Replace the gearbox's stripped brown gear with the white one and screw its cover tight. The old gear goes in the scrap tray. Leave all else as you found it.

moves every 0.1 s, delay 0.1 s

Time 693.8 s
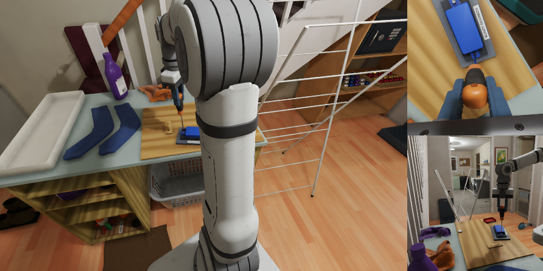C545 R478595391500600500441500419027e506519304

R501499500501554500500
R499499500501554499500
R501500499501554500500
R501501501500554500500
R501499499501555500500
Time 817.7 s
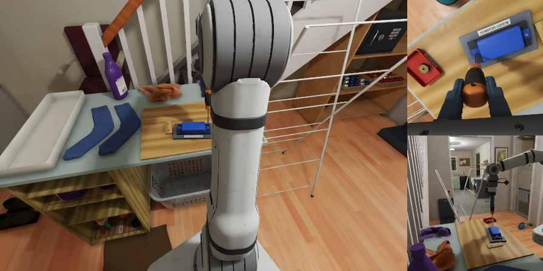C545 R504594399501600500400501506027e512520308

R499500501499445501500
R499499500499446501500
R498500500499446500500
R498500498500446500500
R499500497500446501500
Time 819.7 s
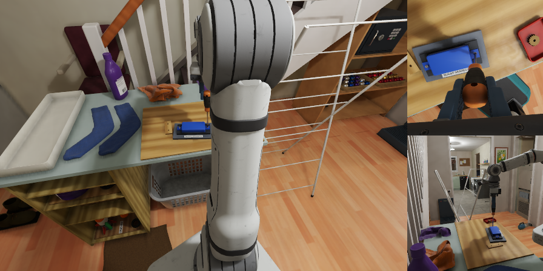C545 R503596398501600501599499486027e512520307

R499503500500522500500
R499503501500544500500
R499503501500554500500
R499503502500556500500
R500503502500556500500
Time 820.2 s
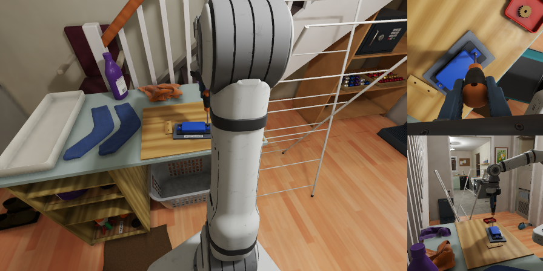C545 R503596398500600500567500426027e512520307

R500503502500555500500
R499503501501555499500
R500503501501556499500
R501503501501556500500
R502503502500555500500
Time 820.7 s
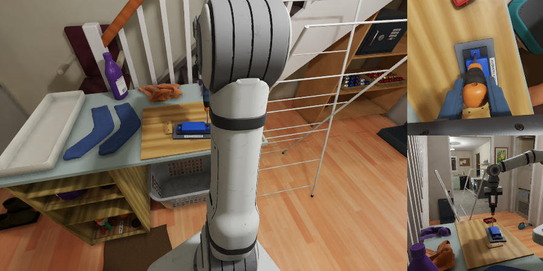C545 R503596399500600501475501403027e512520308

R502503502500555500500
R501503502500555499500
R501503500501556499500
R502503501500556499500
R503503500500555500500
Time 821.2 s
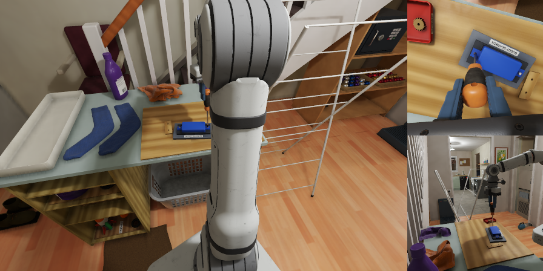C545 R503596399500600501405501467027e512520309

R503503500500555500500
R502503498501556499500
R502503499500556499500
R501503499500555499500
R501503498500555499500
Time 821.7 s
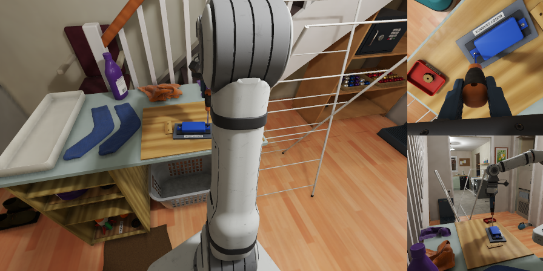C545 R504596399500600501420500560027e512520308

R501503498500556499500
R501503498500556500500
R501503498500556500500
R501503498500553500500
R500503498500535500500
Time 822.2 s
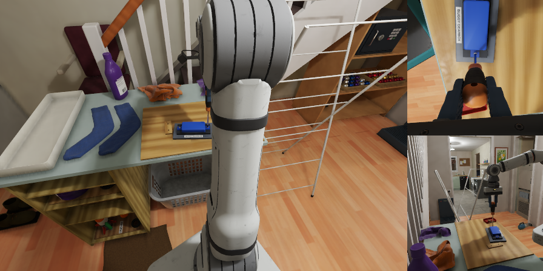C545 R505596398500600501504499600027e512520307

R500503500499515500500
hold
R500503500499502500500
hold
hold
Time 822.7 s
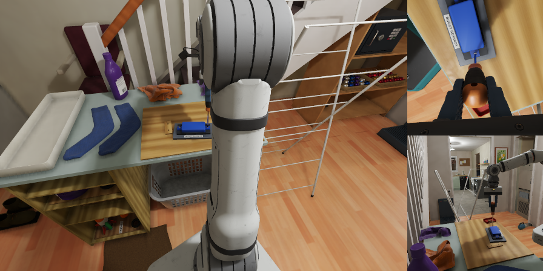C545 R504596398500600501516499599027e512520307

R500499500
R500495500499497500500
R500495500499479500500
R500497500500459500500
R501499501500448501500
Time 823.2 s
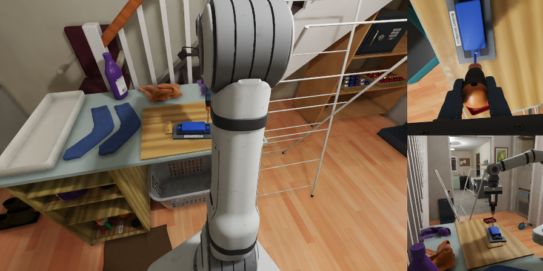C545 R504595398501600500487500599027e512520307

R501499502499446501500
R500500502499446500500
R499500502499446500500
R498500501499446500500
R499500502499446501500
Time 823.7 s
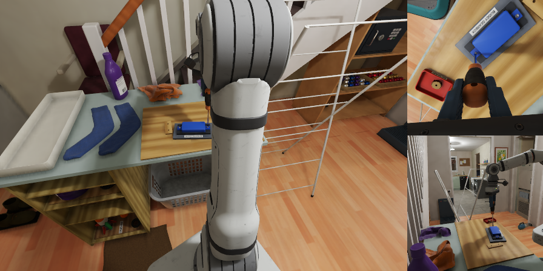C545 R504595399501600500410501544027e512520308

R499500501499445501500
R498500500499445500500
R498500499500446500500
R499500499500446501500
R500499500499446501500
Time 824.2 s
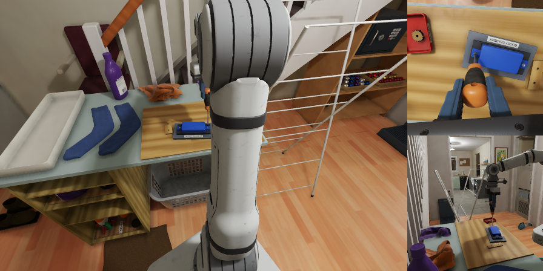C545 R504595399500600500414500449027e512520308

R498499500499446500500
R497500500499446500500
R498500497500446500500
R501500497500446501500
R501500499499446501500
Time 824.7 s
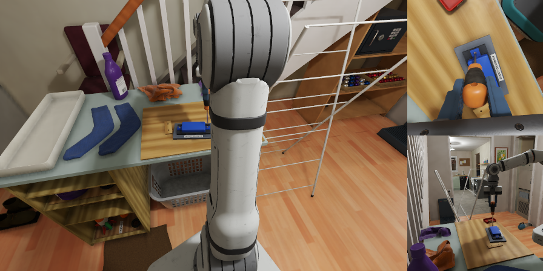C545 R503595398500600500495500400027e512520307

R500500499499446500500
R499500499499445500500
R499499497500445500500
R501499499499446501500
R502499499499446501500
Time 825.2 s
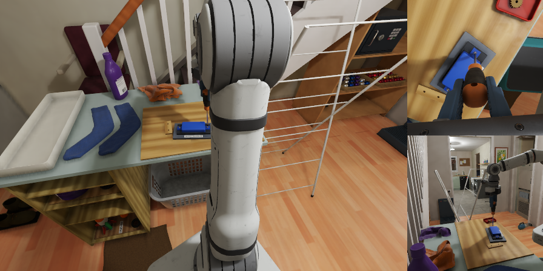C545 R503595398501600500581500441027e512520307

R502500500499450501500
R500504499500468500500
R500508499500487500500
hold
R501503500
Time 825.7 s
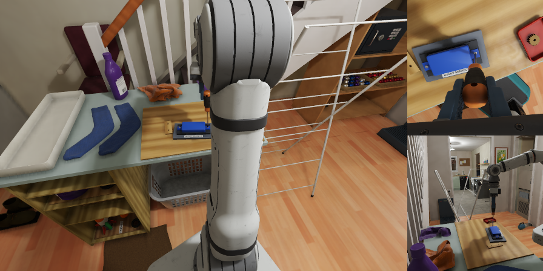C545 R503596398500600500599500486027e512520307

hold
hold
R500503500500522500500
R498504500501544499500
R498504500501555499500
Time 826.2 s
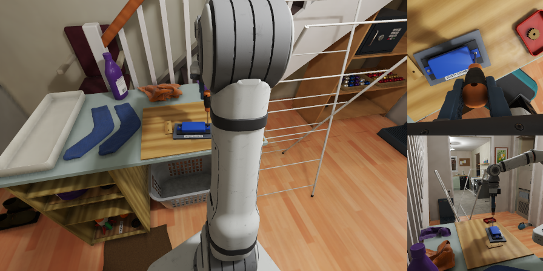C545 R503596398500600501591500459027e512520307

R500500500500498500500
hold
hold
hold
hold
R500495500
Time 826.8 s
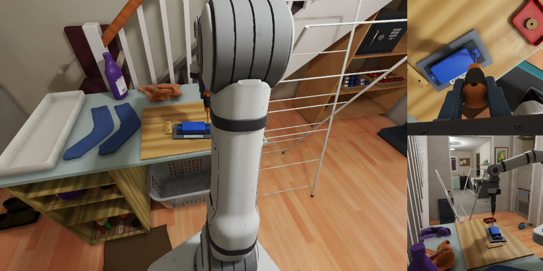C545 R503596398500600500592500460027e512520307

R499490500500499500500
R494485500500494500500
R488482500500488501500
R476484499499485501500
R466486497498484501500
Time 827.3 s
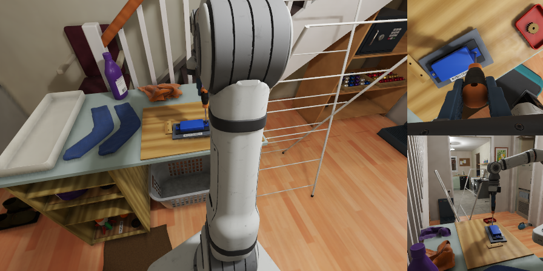C545 R497591398504600500597496474027e510520306

R457489496499483503500
R453492497499484506500
R454495497499484507500
R455499498498483507500
R462503498498482509490
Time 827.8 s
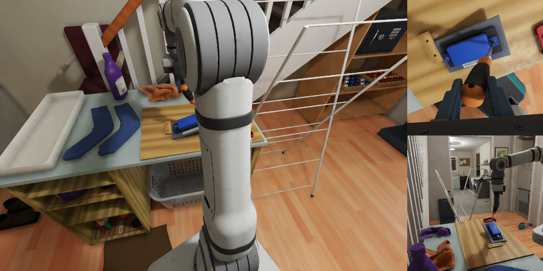C545 R480588397508600500600492497032e504521309

R472506497499484509490
R487507499499490507490
R497502499500496505490
R499501500500498503490
R500499499500499502500
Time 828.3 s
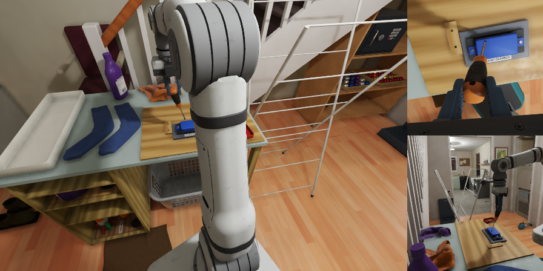C545 R473590396500600500599500513027e504521309

R500499500
R501500500
hold
R500500500500500499500
hold
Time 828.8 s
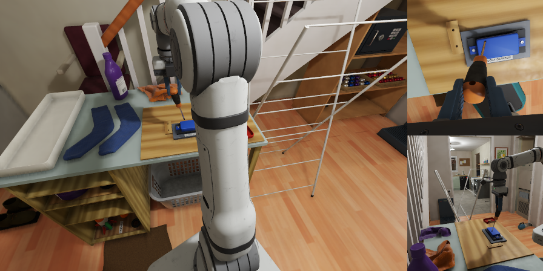C545 R473590396500600500599500513027e504521309

hold
R498507501
R496513501
R496513501
R498512501
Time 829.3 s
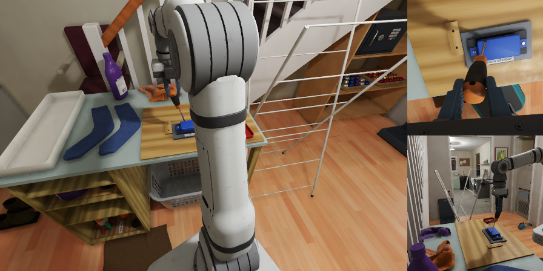C545 R472592397501600501599499513027e503521311

R500514502
R499515501499503501500
R499516502499522501500
R499516503499542501500
R501515503498552501500
